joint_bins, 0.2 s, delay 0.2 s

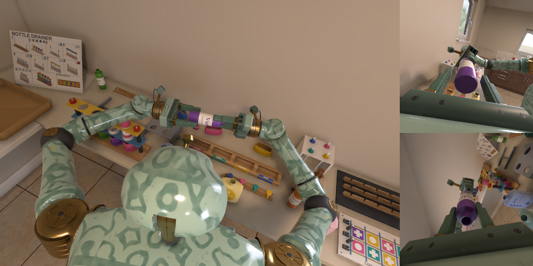R joints 66 38 -50 92 -57 60 -13, 519 -44 330, 0 100 0, 39 0 -92, 43. L joints 87 44 -81 92 -22 49 -99, 519 33 331, 0 -100 0, -100 0 0, 68. Torso joints 342. Base. Camera -70 -45 902, 67 6 -74, 18 -98 8

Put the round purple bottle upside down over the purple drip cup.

128 128 128 128 128 128 128 90 128 128 128 129 128 128 128 82 128 128 128 128
